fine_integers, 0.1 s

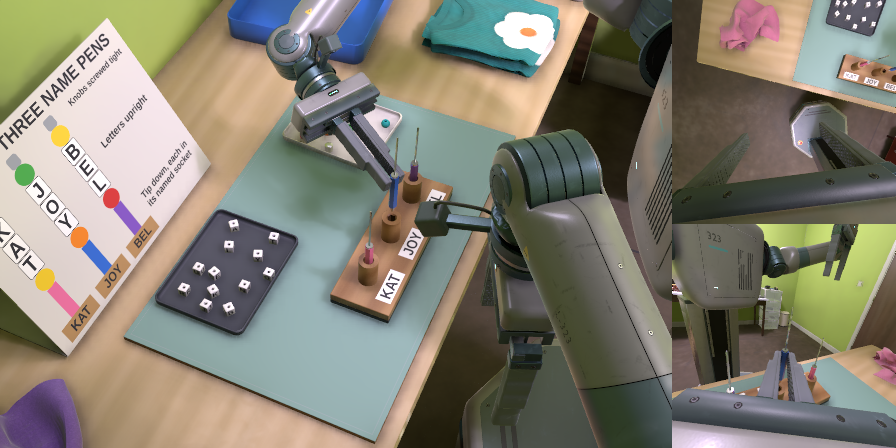R 465 -101 158, -59 76 -26, 79 61 0, 12. L 364 299 332, 0 0 -100, 0 -100 0, 128. Base. Camera 513 771 1098, 2 -64 -77, -100 -3 0
46483,-10104,15793,-8269,-16869,-6359,1232,36387,29892,33201,31406,19,-40,12800,0,0,0

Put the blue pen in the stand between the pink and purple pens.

46432,-10043,15455,-8328,-16867,-6402,933,36360,29915,33204,31401,17,-43,12800,0,10,-4
